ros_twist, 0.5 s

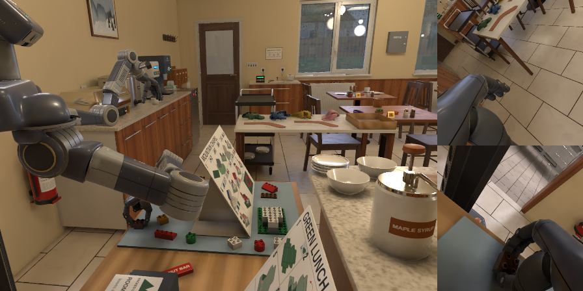R 305 -51 26, 0 0 -100, -77 64 0, 26, tips 15 27 124, 23 68 125, 6 67 125, -10 41 57, -21 41 51. L 620 470 357, 0 0 -100, -94 -34 0, 96, tips 15 12 123, 21 -106 124, 4 -106 125, -13 -107 122, -28 -104 102. Base. Camera 15 -914 548, 56 77 -29, 80 -60 -3

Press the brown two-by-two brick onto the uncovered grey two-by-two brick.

right_twist: {linear: {x: 0.002, y: -0.036, z: 0.084}, angular: {x: 0.01, y: -0.04, z: -0.32}}
right_gripper: {position: 0.011}
right_thumb: {thumb_x: 0.000, thumb_y: 0.000, thumb_z: 0.000}
right_index: {index_x: 0.000, index_y: 0.000, index_z: 0.000}
right_middle: {middle_x: 0.000, middle_y: 0.000, middle_z: 0.000}
right_ring: {ring_x: 0.001, ring_y: 0.003, ring_z: -0.003}
right_little: {little_x: -0.001, little_y: 0.003, little_z: -0.001}
left_twist: {linear: {x: 0.000, y: 0.000, z: 0.000}, angular: {x: 0.00, y: 0.00, z: 0.00}}
left_gripper: {position: 0.096}
left_thumb: {thumb_x: 0.000, thumb_y: 0.000, thumb_z: 0.000}
left_index: {index_x: 0.000, index_y: 0.000, index_z: 0.000}
left_middle: {middle_x: 0.000, middle_y: 0.000, middle_z: 0.000}
left_ring: {ring_x: 0.000, ring_y: 0.000, ring_z: 0.000}
left_little: {little_x: 0.000, little_y: 0.000, little_z: 0.000}
cmd_vel: {linear: {x: 0.000, y: 0.000}, angular: {z: 0.000}}
